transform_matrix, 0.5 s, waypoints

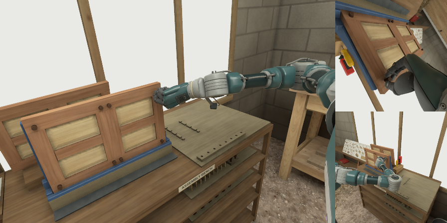R 604 -258 316, 95 -32 8, 31 81 -49, 5, tips 14 35 124, 24 54 125, 6 54 125, -10 43 56, -22 41 51. Base. Camera 174 297 567, 53 -73 -43, -83 -55 -8
matrix: -0.091 0.313 0.946 0.604 -0.491 0.812 -0.316 -0.258 -0.867 -0.492 0.080 0.316; gripper: 0.005; thumb: 0.014 0.035 0.124; index: 0.024 0.054 0.125; middle: 0.006 0.054 0.125; ring: -0.010 0.043 0.056; little: -0.022 0.041 0.051
base: 0.000 0.000 0.000

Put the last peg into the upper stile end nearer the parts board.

matrix: -0.091 0.314 0.945 0.606 -0.491 0.811 -0.318 -0.259 -0.866 -0.493 0.080 0.315; gripper: 0.000; thumb: 0.017 0.050 0.119; index: 0.021 0.045 0.122; middle: 0.006 0.048 0.122; ring: -0.011 0.042 0.056; little: -0.021 0.041 0.051
